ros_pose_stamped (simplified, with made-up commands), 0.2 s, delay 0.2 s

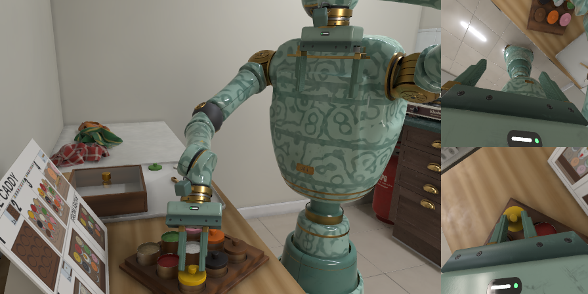R 640 59 888, 44 42 -79, 70 -71 1, 28. L 358 152 1222, -1 -1 -100, 0 -100 1, 110. Base. Camera 1019 510 1296, -68 -68 -27, -71 70 2
right_pose: {position: {x: 0.6404, y: 0.0586, z: 0.8881}, orientation: {x: -0.875, y: -0.360, z: -0.300, w: 0.119}}
right_gripper: {position: 0.0282}
left_pose: {position: {x: 0.3579, y: 0.1518, z: 1.2216}, orientation: {x: 1.000, y: 0.001, z: -0.003, w: 0.005}}
left_gripper: {position: 0.1100}
base: {forward: 0.0000, left: 0.0000, turn_left: 0.000}

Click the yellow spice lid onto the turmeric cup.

right_pose: {position: {x: 0.6395, y: 0.0586, z: 0.8985}, orientation: {x: -0.876, y: -0.360, z: -0.298, w: 0.118}}
left_pose: {position: {x: 0.3576, y: 0.1519, z: 1.2219}, orientation: {x: 1.000, y: 0.001, z: -0.003, w: 0.005}}
base: {forward: -0.0001, left: -0.0002, turn_left: 0.000}
